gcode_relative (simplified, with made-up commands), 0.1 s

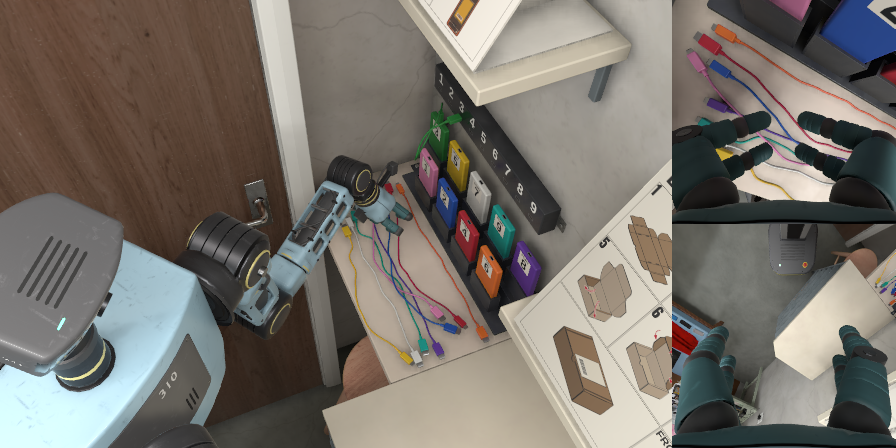R 330 -81 565, 0 0 -100, 0 100 0, 112, tips 19 -66 131, 19 66 131, -19 66 131, -19 -66 131. L 110 668 67, 23 33 -91, 96 -25 15, 22, tips 19 19 109, 19 -19 109, -19 -19 109, -19 19 109. Base. Camera 502 -124 1240, -34 50 -80, 87 49 -6

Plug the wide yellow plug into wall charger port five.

T2 G91 G1 X-2.4 Y-6.6 Z-2.6 A-3.6 B-0.7 C7.3 S22.3
